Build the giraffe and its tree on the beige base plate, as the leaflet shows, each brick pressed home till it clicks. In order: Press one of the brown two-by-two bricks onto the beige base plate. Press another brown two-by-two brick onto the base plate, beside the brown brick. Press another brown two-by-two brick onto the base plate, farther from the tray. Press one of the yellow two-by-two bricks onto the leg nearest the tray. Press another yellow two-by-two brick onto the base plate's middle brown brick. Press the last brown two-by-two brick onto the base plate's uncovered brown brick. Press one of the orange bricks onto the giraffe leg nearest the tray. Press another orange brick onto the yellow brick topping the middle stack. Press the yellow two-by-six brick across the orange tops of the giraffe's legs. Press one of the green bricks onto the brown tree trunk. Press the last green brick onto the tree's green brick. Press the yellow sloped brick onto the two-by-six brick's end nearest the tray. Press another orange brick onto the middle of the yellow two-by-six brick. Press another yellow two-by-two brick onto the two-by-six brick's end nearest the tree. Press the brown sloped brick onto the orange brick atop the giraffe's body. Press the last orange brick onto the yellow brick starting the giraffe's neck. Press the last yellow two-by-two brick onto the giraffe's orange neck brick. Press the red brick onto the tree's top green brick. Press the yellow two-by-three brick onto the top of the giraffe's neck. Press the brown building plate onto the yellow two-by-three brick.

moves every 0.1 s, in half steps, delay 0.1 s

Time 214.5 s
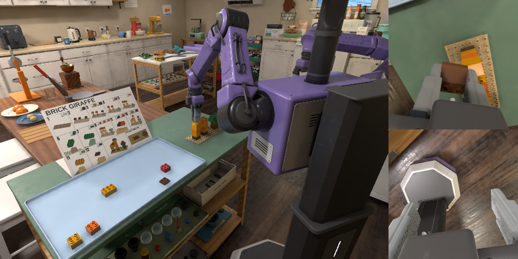C528 R625586512500600500594500534094e702544482 L500622508500600500460500592030e529514449

L514494546502452500500e494516518
L515494544502452500500e494516516
L516494546502454500500e494516518
L516496546500458500500e500522523
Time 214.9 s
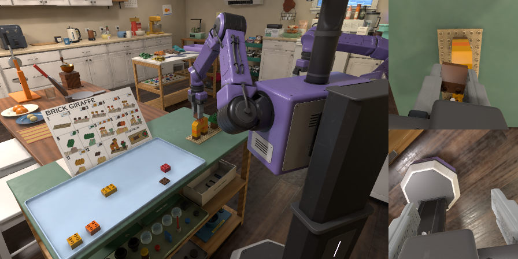C528 R625586512500600500594500534094e702544482 L502621515500600500436500577030e528517452

L513506544500470500500e500524525
L511516536e496524524
L507516521e491516515
L502508510
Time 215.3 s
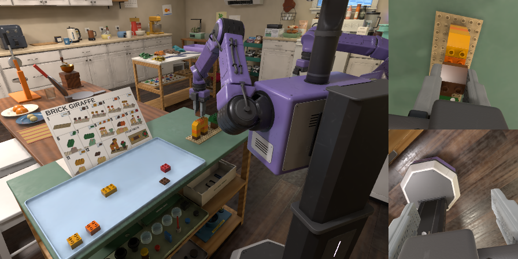C528 R625586512500600500594500534094e702544482 L505622522500600500424500565030e527521456

hold
hold
hold
L500500500
hold
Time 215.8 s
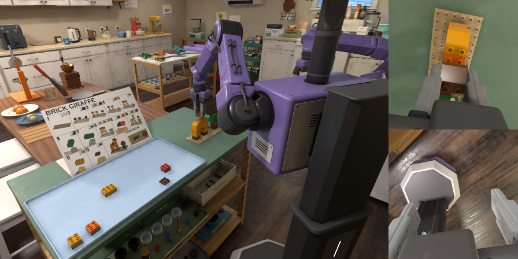C528 R625586512500600500594500534094e702544482 L505623523500600500424500565030e526521456

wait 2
L500510500
L502520500
L500526500
L500524500
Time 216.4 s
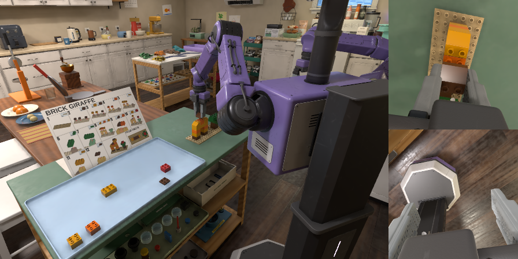C528 R625586512500600500594500534094e702544482 L505625523500600500424500565030e526522457

L500518500
L500512498
L500510500
L500508500
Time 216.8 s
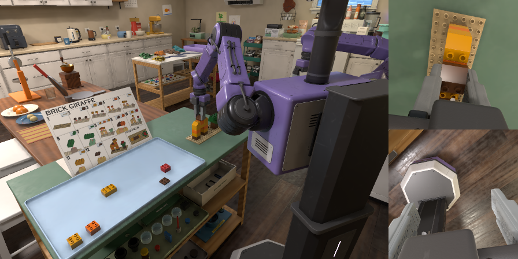C528 R625586512500600500594500534094e702544482 L505628523500600500424500565030e526524458

L500510500
L500514500
L500520500
L500524500498500500500
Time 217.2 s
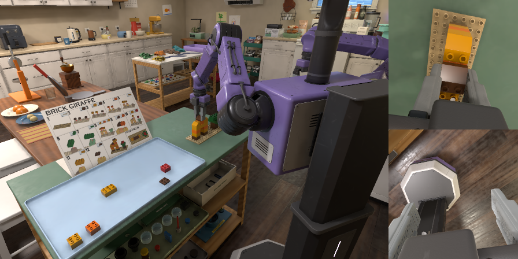C528 R625586512500600500594500534094e702544482 L505629523500600500424500565030e526524459

hold
hold
hold
L500510500
L500502500500500498514
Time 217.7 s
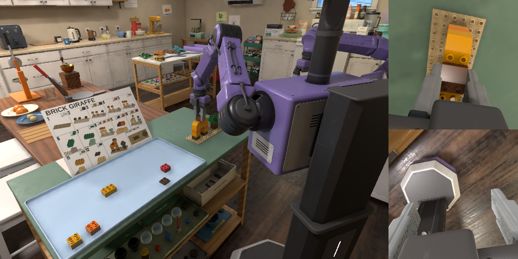C528 R625586512500600500594500534094e702544482 L505629523500600500424500565030e526525459

L500500500
L500498500500500500500
hold
L501496498
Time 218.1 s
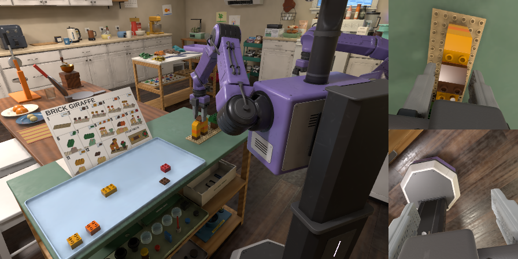C528 R625586512500600500594500534094e702544482 L505629523500600500424500565044e526524459

hold
hold
hold
hold
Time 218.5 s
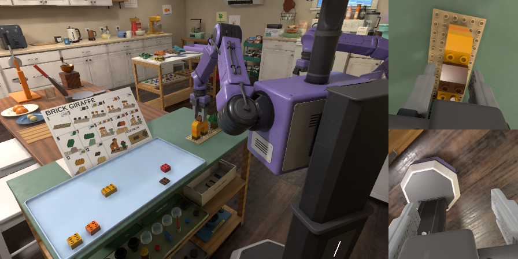C528 R625586512500600500594500534094e702544482 L505629523500600500424500565044e526524459

hold
L500480500
L497462495
L483442473500506500500
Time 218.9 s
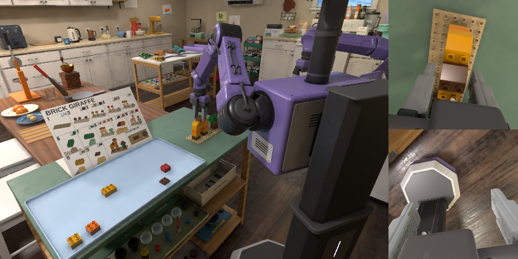C528 R625586512500600500594500534094e702544482 L505628523500600500424500565044e526524459

L470442446500512500500
L452462415500522500500
L441488397500528500500
L432510387498534499500
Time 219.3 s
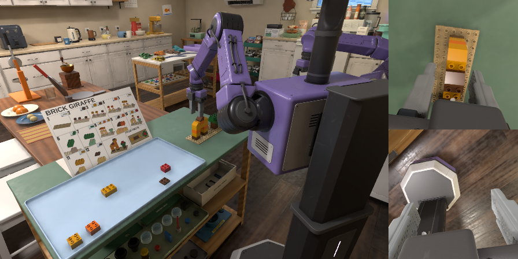C528 R625586512500600500594500534094e702544482 L500619513500600501430499571044e525516451

L432518385498534499500
L431520383498536500500
L433520383500536500500
L433518383500536500500e440480433
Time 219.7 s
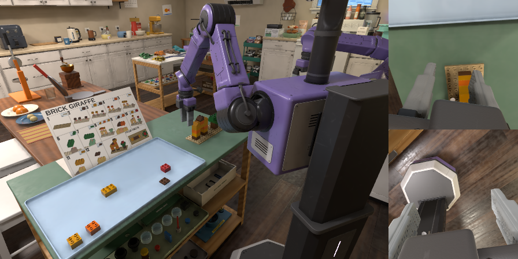C528 R625586512500600500594500534094e702544482 L488622494500600500446500584044e517510441

L434520385500534500500e440484433
L434520385498534500500e442490432
L434520385498534500500
L432520385498534500500
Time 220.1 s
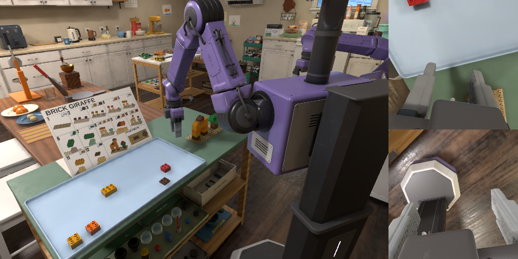C528 R625586512500600500594500534094e702544482 L476625474500600501465500594044e506506429

L431520383499534502500
L431520383499534502500
L431520383498536500500
L431518383498536500500e469506444
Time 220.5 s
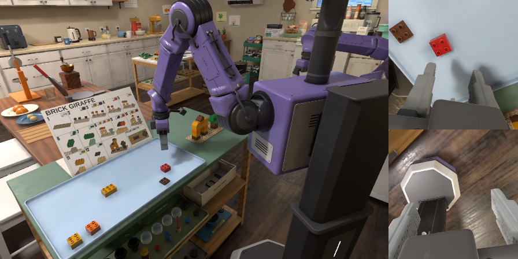C528 R625586512500600500594500534094e702545482 L465629454500600501485499599044e498506417

L431518383498534500500e478506460
L429518384499534502500e485506473
L430518386499534502500e481510472
L429518384499534502500e477514475
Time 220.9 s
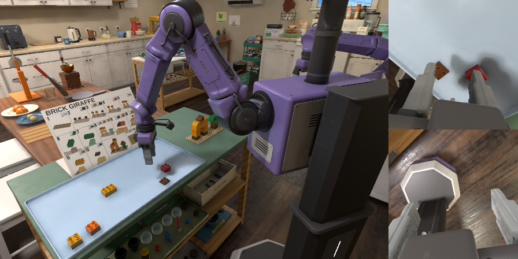C528 R625586512500600500594500534094e702544482 L454632434501600501506499600044e492508407

L429518382499534502500e474516478
L429518382499534502500e470520481
L429518382499534502500e468524479
L429516382498534500500e464528478
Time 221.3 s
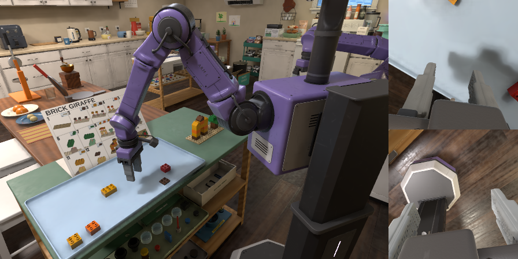C528 R625586512500600500594500534094e702544482 L442636415501600501527499596044e488510402

L427516382498534500500e461532477
L427516382499536502500e461536475
L429518384499536502500e461540475
L432518387499534502500e460544473
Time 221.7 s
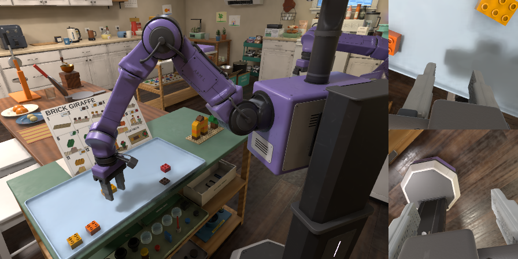C528 R625586512500600500594500534094e702544482 L430639395501600501546499589044e481516397

L436516394499530502500e461544475
L449512414499522502500e467540484
L461508436499514502500e476530494
L479504464e486518502
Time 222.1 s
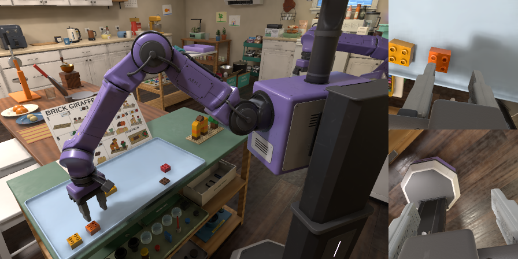C528 R625586512500600500594500534094e702544482 L420642378500600501561499580044e475523393

L489500482
L497498497
L500498500500500500500
hold
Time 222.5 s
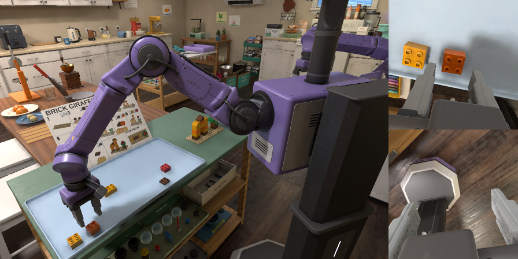C528 R625586512500600500594500534094e702544482 L418642374500600500562500579044e473526393

L500500500
L498502500500500500497
L500512500500500500496e492510508
L500526500e485518514
L500542500500500500497e478528518
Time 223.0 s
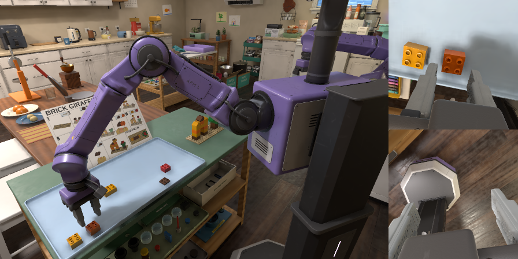C528 R625586512500600500594500534094e702544482 L418642375500600500562500579040e473526393

L500552500e475534515
L500550500e476534512
L502542500e482528509
L500524500
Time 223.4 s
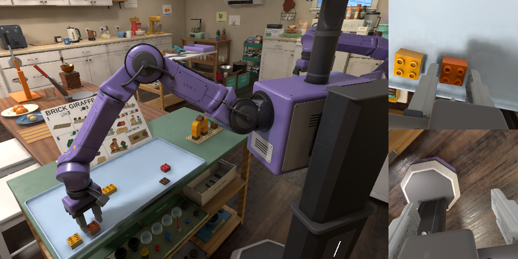C528 R625586512500600500594500534094e702544482 L418650375500600500562500579037e468531396

hold
L500502500
L500500500500500500497
hold
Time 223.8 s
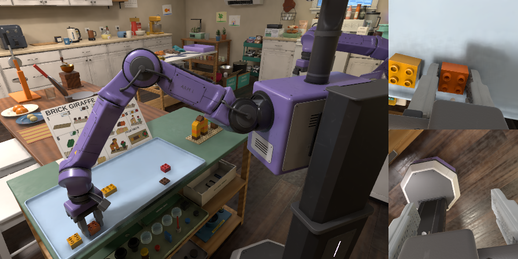C528 R625586512500600500594500534094e702544482 L418653375500600500562500579037e467534396

L500500500500500500497
hold
L500500500500500500497
hold
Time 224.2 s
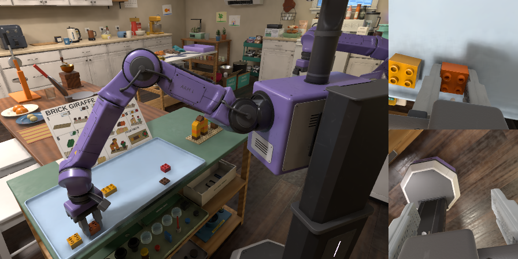C528 R625586512500600500594500534094e702544482 L418654375500600500562500579031e467534396

L500500500
L500500500500500500496
L500500500500500500508
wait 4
L502480500500500500490e505488513
L503458503e513476528
L511432520500506500500e527454551
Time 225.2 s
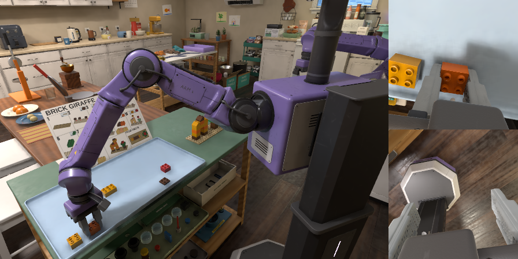C528 R625586512500600500594500534094e702544482 L418653375500600500562500579031e467533396

L525420543500514500500e539442558
L543432574500524500500
L558452597500532500500
L567472611500534498500
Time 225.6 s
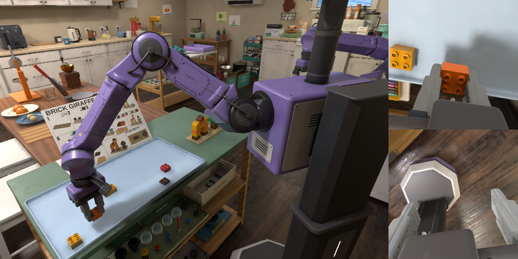C528 R625586512500600500594500534094e702544482 L422641380499600500567501574031e473524405

L571480616500536498500
L571482616501536498500
L571482616501536498500
L569480617502536500500
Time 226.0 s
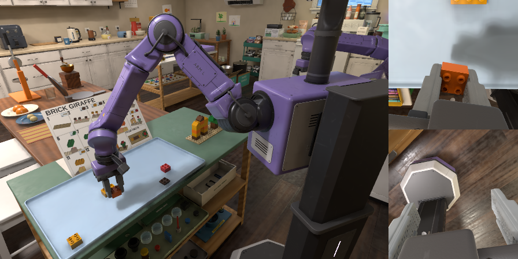C528 R625586512500600500594500534094e702544482 L433637400499600499581501559031e483515414

L569480617500536500500
L569480617500536500500e566474549
L569480617501536498500e566480549
L569480619501536498500e567482543
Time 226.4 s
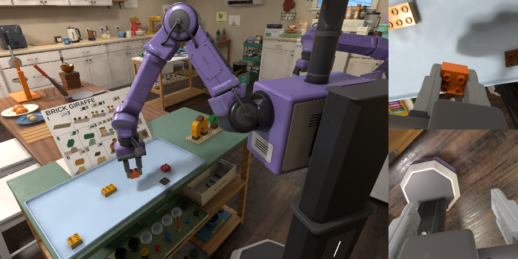C528 R625586512500600500594500534094e702544482 L445633419499600499591501541031e494510423

L571480616501536498500e565486537
L571480616502534500500
L569480617502534500500
L569480619502536500500
